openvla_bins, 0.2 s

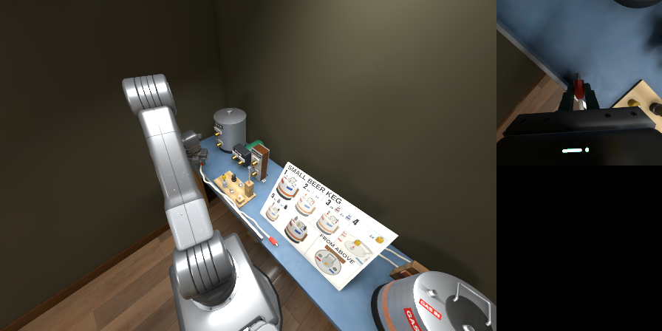R -275 -14 987, 1 49 87, 100 0 -1, 19. Base. Camera 1528, 0 -70 -72

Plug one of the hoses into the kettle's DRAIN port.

116 115 143 136 148 148 0 128 128 128
